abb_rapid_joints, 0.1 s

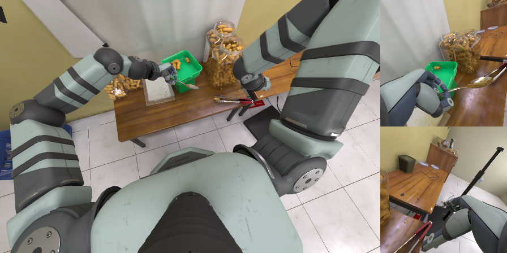R joints 141 24 6 133 63 15 100, 388 -425 182, 38 -12 -91, -20 -98 5, 81, tips 13 -10 103, 18 89 104, 3 90 105, -11 90 102. L joints 86 23 100 95 53 11 -41, 506 -80 214, -22 -44 -87, -89 46 0, 0, tips 15 -29 90, 16 -45 92, 5 -37 56, -8 -35 50. Torso joints 265. Camera 106 -18 672, 34 -11 -93, -31 -95 0
T_ROB_R: MoveAbsJ [141.0,23.8,6.1,133.5,62.9,15.1,99.5], vmax, fine, tool0;
T_ROB_R: g_MoveTo 80.6;
T_ROB_R: Set_thumb [12.5,-10.3,103.3];
T_ROB_R: Set_index [17.8,89.0,104.3];
T_ROB_R: Set_middle [3.3,89.6,105.3];
T_ROB_R: Set_ring [-10.6,89.9,102.2];
T_ROB_L: MoveAbsJ [85.7,22.8,99.9,95.0,52.6,10.6,-41.5], vmax, fine, tool0;
T_ROB_L: g_MoveTo 0.0;
T_ROB_L: Set_thumb [14.9,-29.0,90.5];
T_ROB_L: Set_index [15.8,-45.1,92.5];
T_ROB_L: Set_middle [5.4,-37.1,56.2];
T_ROB_L: Set_ring [-8.1,-34.6,50.3];
Set_torso [265.1];

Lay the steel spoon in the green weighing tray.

T_ROB_R: MoveAbsJ [141.5,23.8,6.0,133.6,63.0,14.8,99.3], vmax, fine, tool0;
T_ROB_L: MoveAbsJ [89.0,16.0,98.3,81.1,52.6,7.3,-44.9], vmax, fine, tool0;
T_ROB_L: Set_thumb [15.4,-31.5,89.4];
T_ROB_L: Set_index [16.3,-41.6,90.3];
T_ROB_L: Set_middle [5.4,-37.2,56.1];
T_ROB_L: Set_ring [-8.1,-34.6,50.4];
Set_torso [263.1];
